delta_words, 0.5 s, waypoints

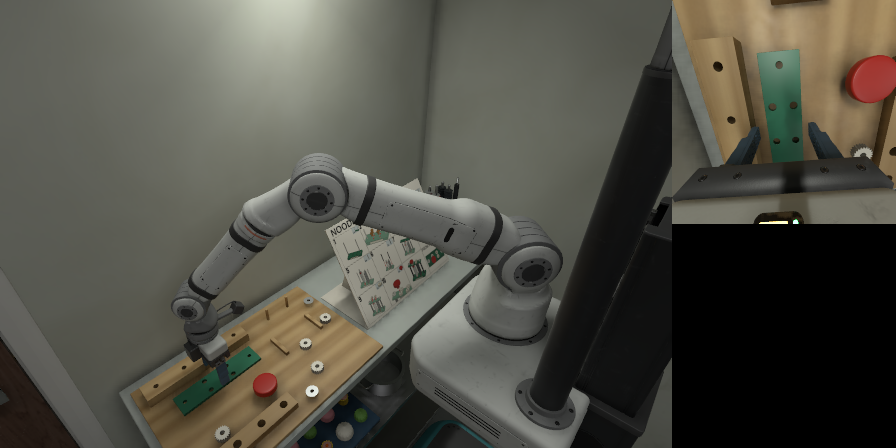R -320 762 595, 0 100 1, 71 0 -70, 68. Base. Camera 810, -2 53 85, 100 4 0

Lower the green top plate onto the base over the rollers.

R right 1 down 24
